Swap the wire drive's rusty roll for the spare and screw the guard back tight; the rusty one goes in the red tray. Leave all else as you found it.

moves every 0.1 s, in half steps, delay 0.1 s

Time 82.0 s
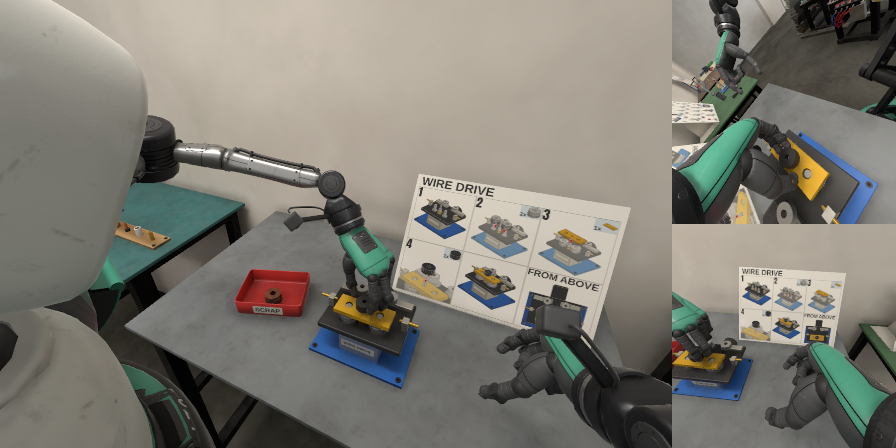C531 R555595314458583536562498578043t515507624i515586626m506544574r490541566l479539560e553552193 L511608359499600500428499569036t515478624i524427626m506428625r490459566l479461559e416540383

L499498497500424500500i500502499
L499498497497432501500
L497500496497436501500e500472491
L497500496499430502500i500499500e495512504
L499500497499424502500e502542513
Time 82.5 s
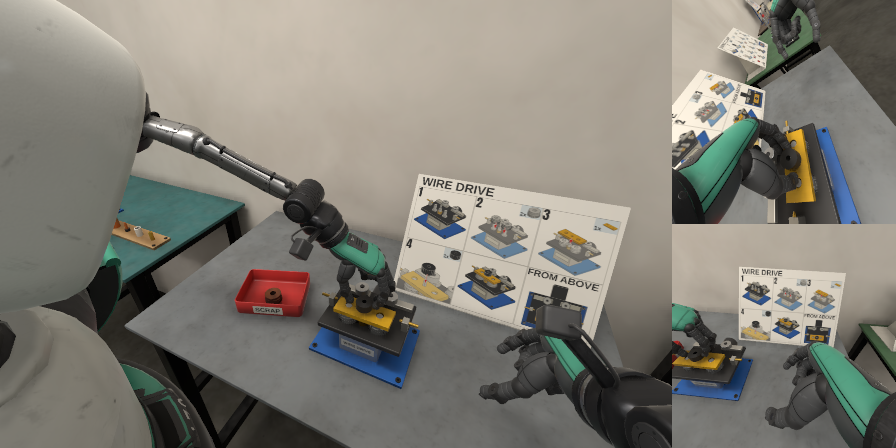C531 R555595314458583536562498578043t515507624i515586626m506544574r490541566l479539560e553552193 L510607359499600500400499504035t515478624i524429625m506428625r490459566l478461559e411528380

L502498501500416500500e515550515
L502498501500404500500
L503500499499390502500
L504502497499384502500e606488486
L504500497501380503500
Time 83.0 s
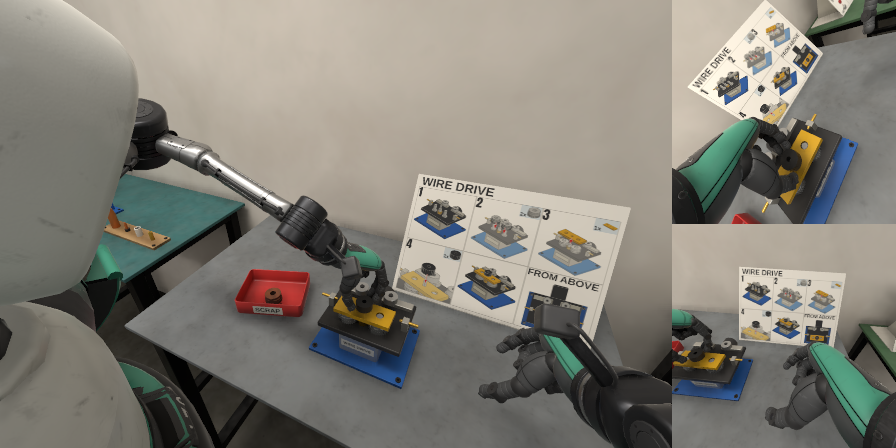C531 R555595314458583536562498578043t515507624i515586626m506544574r490541566l479539560e553551193 L511607359500600499423499437036t515478624i524428625m506428625r490459566l478461559e419534382

L501500498500380504500e616492468
L499500497499380506500e607498463
L498502499499380506500
L499502497499380506500e587500459
L499502497497382505500e575474448
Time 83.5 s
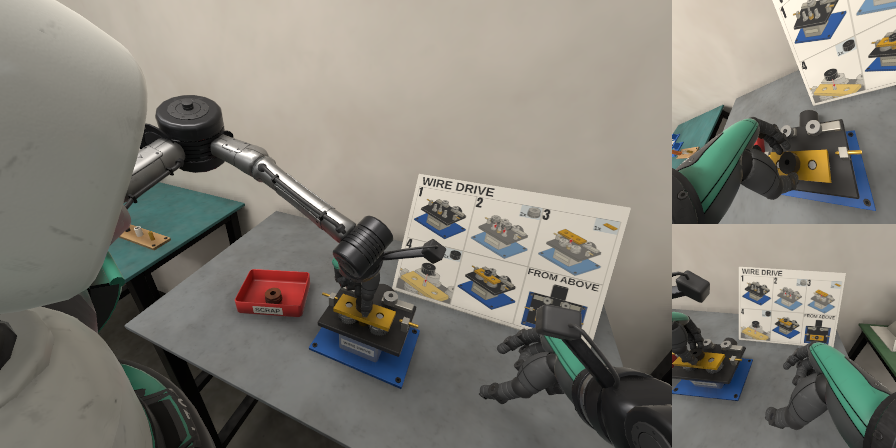C531 R555595314458583536562498578043t515507624i515586626m506544574r490541566l479539560e553552193 L511607359501600500515500401036t515478624i524428625m506428625r490459566l478461559e445534375

L500498496498386504500e565460444
L500498496500422504500
L499500497499464502500
L500498500
hold
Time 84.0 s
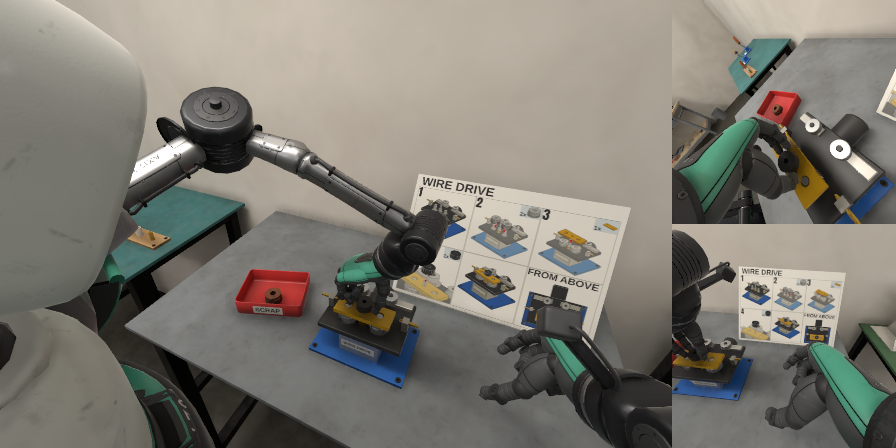C531 R555595314458583536562498578043t515507624i515586626m506544574r490541566l479539560e553552193 L511607359500600501579500439036t515478624i524428625m506428625r490459566l478461559e458529366

L498500499499502502500
hold
hold
Lt500495500i500504500m500505500
L500498500500502500500
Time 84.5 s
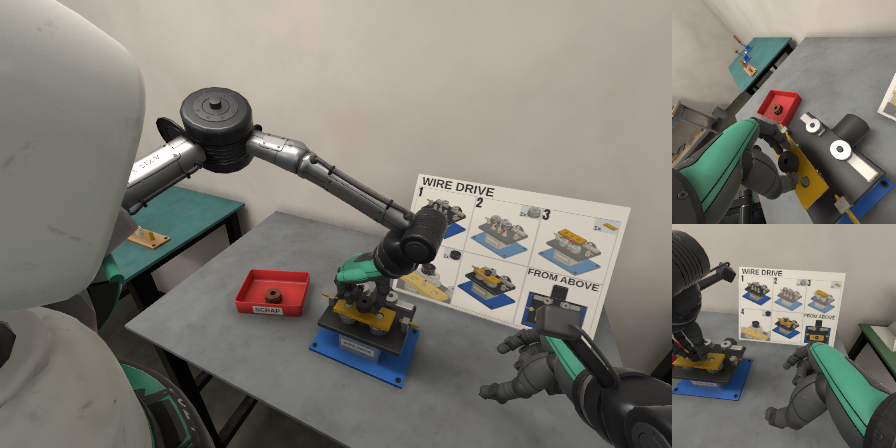C531 R555595314458583536562498578043t515507624i515586626m506544574r490541566l479539560e553552193 L511607359500600500579500439036t515478624i524428625m506428625r490459566l478461559e458529366

L500498500500504500500t500495500i500504500m500505500
L500498500500508500500t500500499i500504500m500505500
L500500500500516500500i500504500m500505500e494486499
L499500502501530498500t500501500m501500500
L500498500501562498500t500496500i499500500m500502499
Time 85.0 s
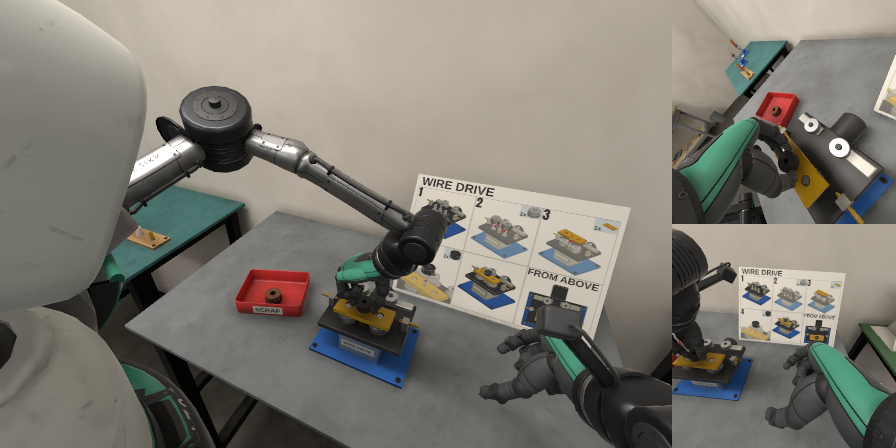C531 R555595314458583536562498578043t515507624i515586626m506544574r490541566l479539560e553552193 L511607359499600500575500434027t515476624i524434625m506435626r490459566l478461559e457529366

L498498499501594498500t501487498i499503499m500506498r500500498l501499499
L498498499501614498500t501479494i499508498m499510496r500500497l501500497e442464523
L499498502501618498500t501478493i499511497m500510496l501500497
L499496502501616498500t501478493i499512497m500511496r500500497
L499496502500616496500r500500497l500500498e406488533
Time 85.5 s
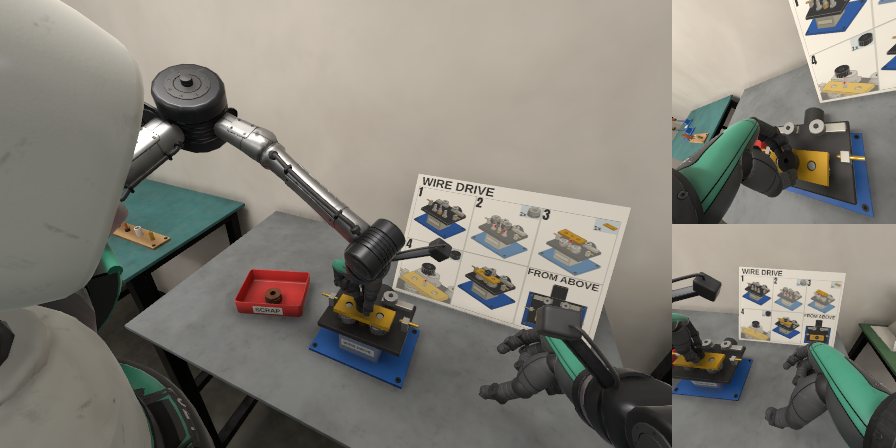C531 R555595314458583536562498578043t515507624i515586626m506544574r490541566l479539560e553551193 L511607359499600500496500400023t516473624i523434625m506436625r490459563l479461556e442521372

L499496502500616496500r500500497l500500498
L499494502500616496500r500500497l500499498e385526539
L499494502501614498500e384554541
L498492504502610496500t500479493i498512496r500499497l500499498
L498494504500596496500
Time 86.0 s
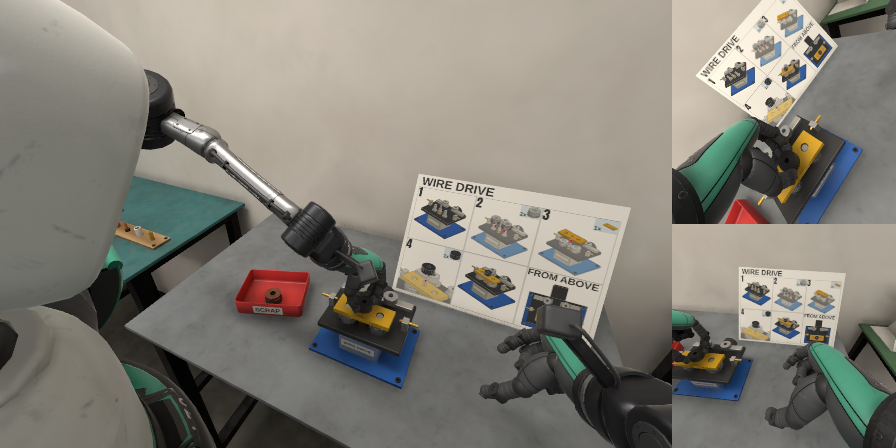C531 R555595314458583536562498578043t515507624i515586626m506544574r490541566l479539560e553552193 L511607359499600500419499442023t516473624i524434626m506436625r490459560l479460554e421525379

L498492504499582497500
L498492504499574497500i498513496r499499498l500499499
L500492504499570497500e483526506
L500492504499568497500e486552513
Re500498500 L499492506499568497500e494572515
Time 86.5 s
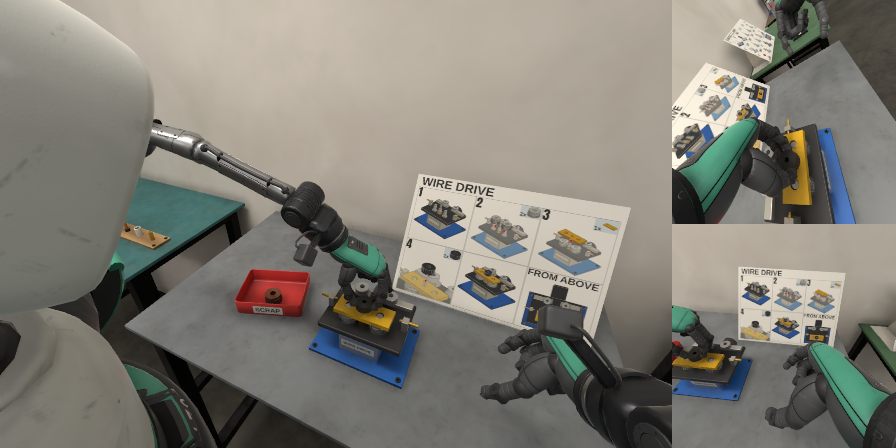C531 R555595314458583536563498578043t515507624i515586626m506544574r490541566l479539560e553552193 L511608358499600501401499513023t516472624i524434626m506436626r490458556l478459552e411531381

L501492507498576499500e511582513
L499492506498590499500t499481494i498514495r500499499e529574509
L500494504498604499500e560552503
L498494504498612499500i498516495m500513494
L499494502498616499500
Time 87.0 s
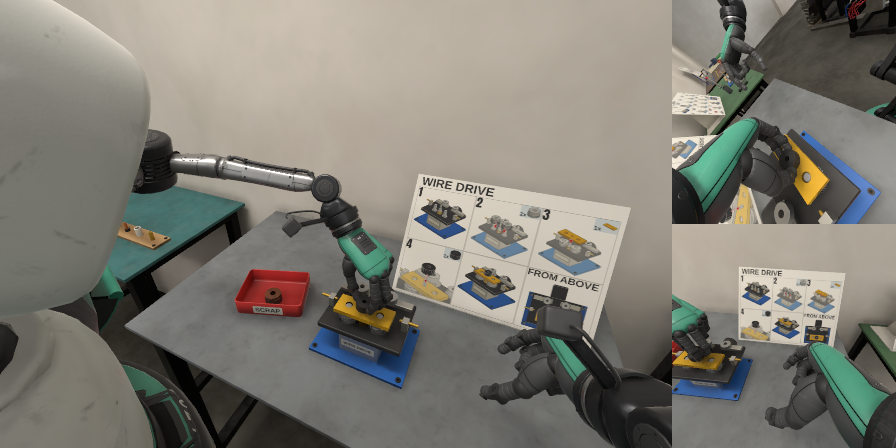C531 R555595314458583536563498578043t515507624i515586626m506544574r490541566l479539560e553552193 L511608358500600501435499576022t517470624i524432626m506435626r490457556l478459551e416548384

L497496501498618499500e606512481
L497496501499618502500
L497498501502616501500e606490465
L497498501502616501500
L495498502502618501500e584486460
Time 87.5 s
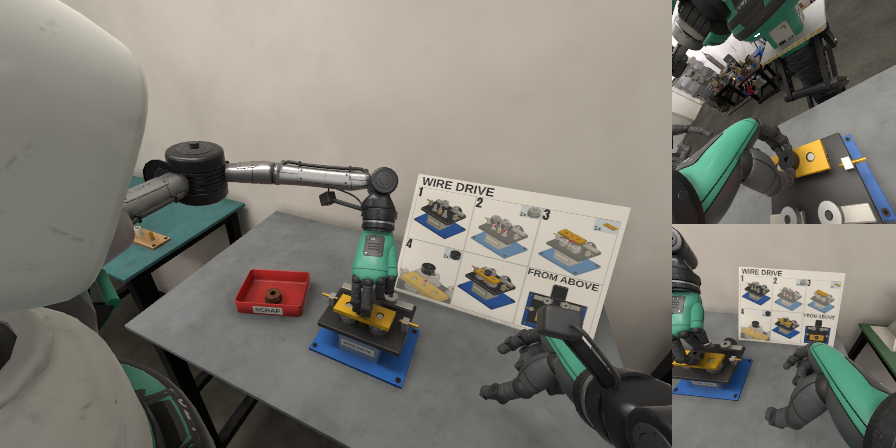C531 R555595314458583536562498578043t515507624i515586626m506544574r490541566l479539560e553551193 L511607358501600500531499595022t514471624i524433626m507435626r490457556l478459551e441551379

L495500502502618501500
L497500501502616501500t504483495i498511496m499512495l500500499e554466464
L497500501502600501500t505480494i498512496m499512495
L499498502502558501500
L498498504501520503500
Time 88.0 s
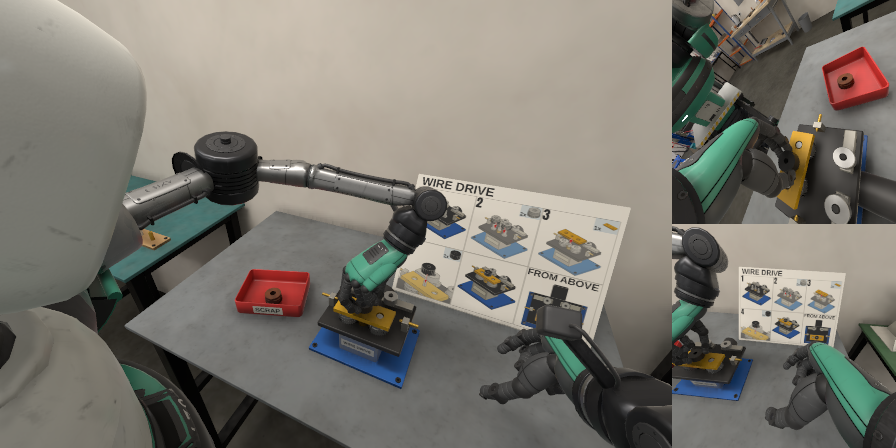C531 R555595314458583536562498578043t515507624i515586626m506544574r490541566l479539560e553551193 L511607358501600500596499526022t513473624i524435625m506436625r490457555l478459551e456545370

Lt504479494
hold
L499500502500498500500t504482495i498510497m500509496
Lt502492499i499504499m500504499
L498498504500496500500t500501500i500499500m500499500
L498500504500490500500t500501500m500499500e500492500
